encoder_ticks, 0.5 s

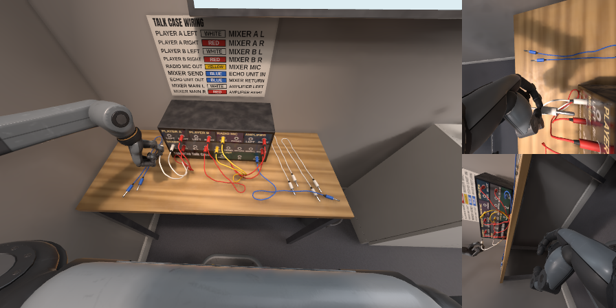R joints -53 24 -25 74 -28 67 129, 87 -146 736, 21 96 19, 87 -9 -49, 13, tips 17 26 108, 26 67 109, 6 44 75, -13 41 67. L joints 50 94 -64 108 -80 69 -29, 476 285 966, 36 -57 -74, 47 -57 67, 0, tips 15 -36 108, 24 -49 110, 6 -44 68, -13 -41 60. Torso joints 693. Base. Head 2 52. Camera 125 3 1440, 61 2 -79, 3 -100 0
1444,2317,1764,2890,1727,2816,3511,13,17,26,108,26,67,109,6,44,75,-13,41,67,2615,3122,1321,3278,1136,2831,1713,0,15,-36,108,24,-49,110,6,-44,68,-13,-41,60,693,0,0,2048,2070,2641

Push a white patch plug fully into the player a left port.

1445,2317,1764,2890,1727,2816,3512,13,18,25,108,25,66,109,6,44,75,-13,41,66,2615,3105,1319,3258,1137,2833,1714,0,18,-41,106,24,-44,106,6,-44,67,-13,-41,60,693,0,0,2048,2069,2641
